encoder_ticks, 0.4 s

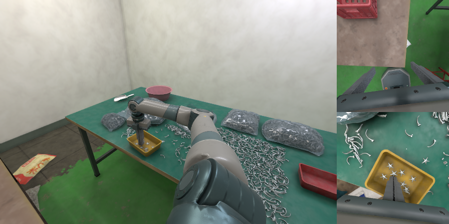R joints 32 73 -27 86 75 -94 91, 508 -659 25, 0 0 -100, -100 -5 0, 2. L joints 107 10 -89 81 106 -96 72, 616 -32 281, 0 0 -100, 0 -100 0, 128. Torso joints 606. Camera 91 -87 609, 34 -81 -47, -92 -39 0
2408,2882,1739,3023,2905,975,3079,2,3265,2157,1034,2966,3252,954,2869,128,606

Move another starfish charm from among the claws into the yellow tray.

2404,2880,1738,3021,2902,981,3077,0,3264,2157,1034,2965,3252,954,2869,128,606
